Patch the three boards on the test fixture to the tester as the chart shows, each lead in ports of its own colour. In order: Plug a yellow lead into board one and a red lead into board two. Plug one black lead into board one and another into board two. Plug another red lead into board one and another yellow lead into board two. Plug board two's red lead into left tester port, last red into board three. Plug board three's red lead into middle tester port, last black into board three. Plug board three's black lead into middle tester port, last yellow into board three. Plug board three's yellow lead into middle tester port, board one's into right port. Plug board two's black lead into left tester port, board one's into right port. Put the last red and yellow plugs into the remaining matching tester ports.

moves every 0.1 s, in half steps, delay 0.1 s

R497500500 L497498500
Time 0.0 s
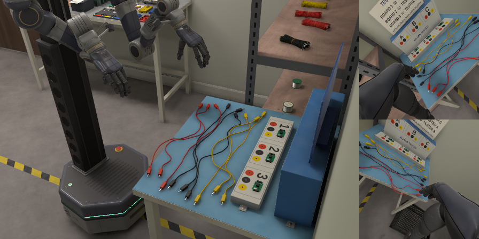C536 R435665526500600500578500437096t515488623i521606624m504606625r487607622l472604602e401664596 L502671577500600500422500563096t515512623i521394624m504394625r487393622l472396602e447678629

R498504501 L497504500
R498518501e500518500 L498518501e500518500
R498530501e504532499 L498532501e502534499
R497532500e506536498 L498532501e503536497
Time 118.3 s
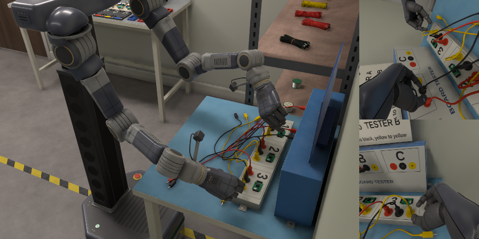C536 R533707444546575548579491439008t515530624i515564626m506543574r490540566l479540559e442686495 L574685486566574488527492596009t515470624i516436625m506457574r490460566l478461560e502672568

R489486501472484504500 L485506547497464499500
R489488501473486506500 L485506547497464499500
R489490501472486507500 L485506547500464500500
R489492501471486505500 L486506549500464500500
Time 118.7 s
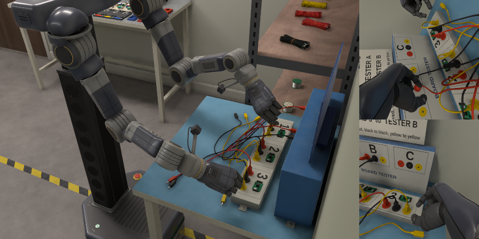C536 R530705443538585536586482451008t515530624i515564626m506543574r490540566l479540559e441686495 L571686497568573505500493600009t515470624i516436625m506457574r490460566l478461560e494679572

R489492501472484504500 L486506549499464498500
R490492503473484506500e502498503 L487504546499464498500
R490494503473486506500 L487504546499464498500
R493496504472486504500 L487508546499464498500
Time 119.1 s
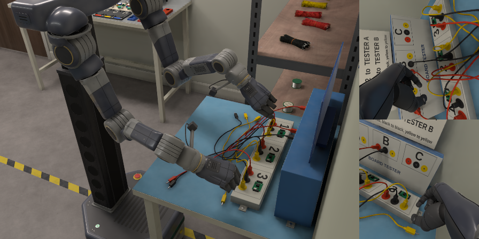C536 R528704443531593519592476468008t515530624i515564626m506543574r490540566l479540559e440686495 L567688510564573524470495595009t515470624i516436625m506457574r490460566l478461560e487684575

R493498504471486505500 L487512546499464498500
R493498504472484507500 L489512545499466498500
R493500504473484506500 L489514545500466500500
R493502504472486504500 L490514544500464500500
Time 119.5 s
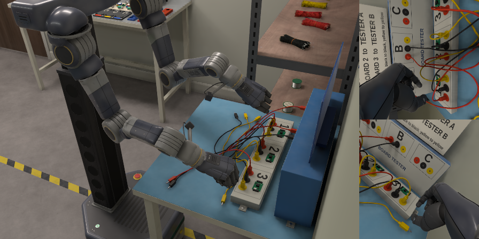C536 R526704442526597504595475482008t515530624i515564626m506543574r490540566l479540559e439687496 L565690519557573538449496586009t515470624i516436625m506457574r490460566l478461560e483685577

R493504504472486504500 L489518543499464498500
R493506504473486506500 L489520543499464498500
R493506504473486506500 L489522543499464498500
R496508505471484505500 L490524540499464498500
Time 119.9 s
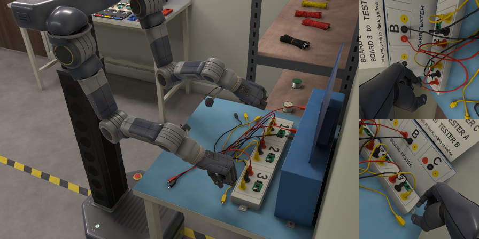C536 R525706442523596484597477499008t515530624i515564626m506543574r490540566l479540559e435688497 L562695530544573553425497566009t515470624i516436625m506457574r490460566l478461560e480687578

R497510506471484505500 L491526542500466500500
R497510506473486506500 L493526541498466501500
R496512505473486506500 L492528539497464499500
R496512505472486504500 L492530539499464498500
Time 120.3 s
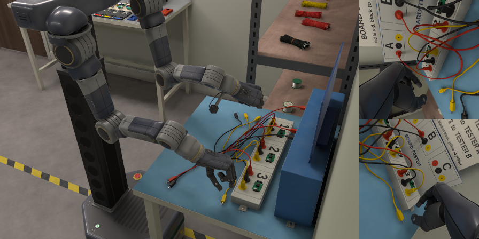C536 R524708442521592468597482513008t515530624i515564626m506543574r490540566l479540559e432689498 L560700538531573560412498547009t515470624i516436625m506457574r490460566l478461560e479687579

R496514505472486504500 L492532539500466500500
R496514505472486507500 L492534539499466498500
R495514503472486507500 L492532539499464498500
R496512505472486504500 L492532539499466498500
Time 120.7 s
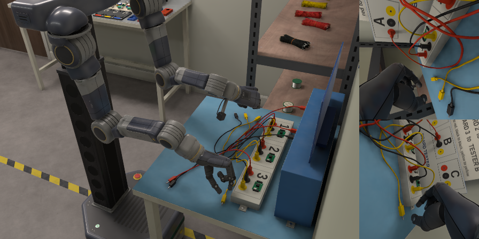C536 R524711442522583450596492528008t515530624i515564626m506543574r490540566l479540559e427690500 L558709548512574567402499518009t515470624i516436625m506457574r490460566l478461560e478687578

R496512505475486505500 L494530538497468499500
R495510503480488504500 L495524532498472501500
R497508504486492503500 L496516523500480500500
R497504504491496500500 L498510513500488500500
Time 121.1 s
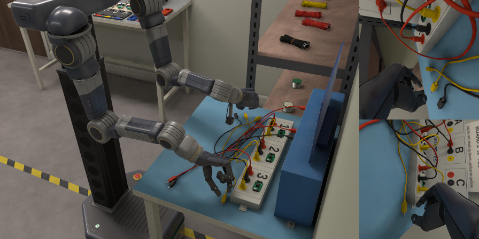C536 R523713442525576440593499537008t515530624i515564626m506543574r490540566l479540559e425691501 L557714554499574567400500499009t515470624i516436625m506457574r490460566l478461560e479687578

L497504506
hold
hold
hold
hold
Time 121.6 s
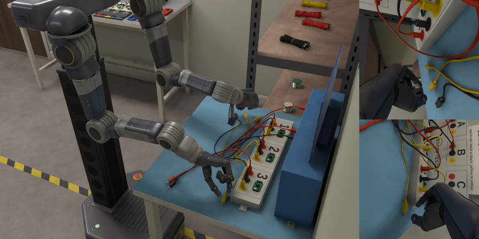C536 R523713443525574438593500538008t515530624i515564626m506543574r490540566l479540559e423691501 L556715555497574567400500496009t515470624i516436625m506457574r490460566l478461560e479686577

hold
R499500498 L502500499
hold
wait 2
R499510503500506500500 L499500494
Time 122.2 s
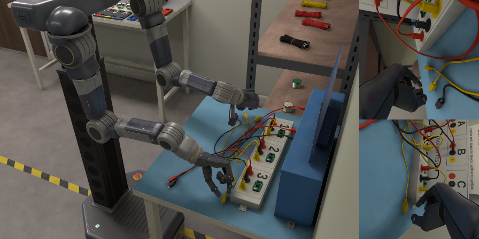C536 R523713442525574438593500538008t515530624i515564626m506543574r490540566l479540559e424691501 L557715554497574567400500496009t515470624i516436625m506457574r490460566l478461560e480686577

R497522504500510500500 L498502485
R496528505500508500500 L498506480
R493528504 L498508480499500498500
R487522505 L499512487
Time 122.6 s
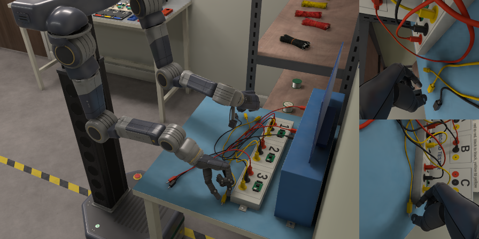C536 R523717442522575437594500533008t515530624i515564626m506543574r490540566l479540559e422691502 L557716552497574567400500496009t515470624i516436625m506457574r490460566l478461560e481686575

R480510509 L499514494
R473506513 L497516499500500500500
R471506514i501496499 L498514501
R473506513 L498512501
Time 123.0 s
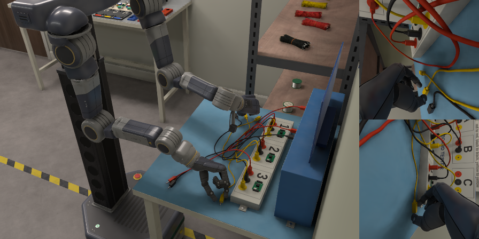C536 R520720444522574437595499533010t515530624i515567626m506543574r490540566l479540559e418691503 L557719550497574567400500496009t515470624i516436625m506457574r490460566l478461560e481685574

R477506513i501495499 L500510500
R484506509i501495499 L498506501
R491506505i501495499 L499502503
Lt500496499i500504499
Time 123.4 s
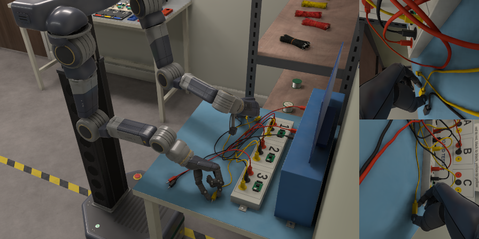C536 R515721446522574437595500533008t515530624i515564626m506543574r490540566l479540559e414692505 L557721549497574567400500496009t515470624i516436625m506457574r490460566l478461560e481685574

Ri500498499 Lt501491498i501509498m500500497r500500497l501499498
Lt502485496i502514496
R499498503500504500500 Lt502485495i503515495m500500497r500500497l501500497
R499498503500510500500 Lt501492498i502509497m500500497r500500497l501500497
